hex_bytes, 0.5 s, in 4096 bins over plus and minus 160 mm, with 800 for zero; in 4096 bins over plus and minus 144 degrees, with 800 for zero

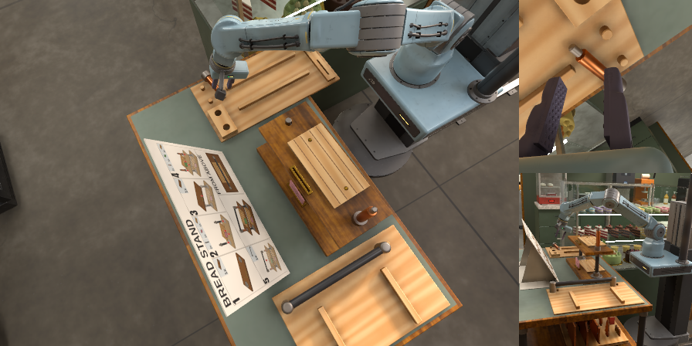R -166 732 527, -35 94 -2, -91 -35 -22, 35. Base. Camera 853, -5 95 32, 100 5 0

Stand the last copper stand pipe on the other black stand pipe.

66C7E6B858397CC6B2834800800800
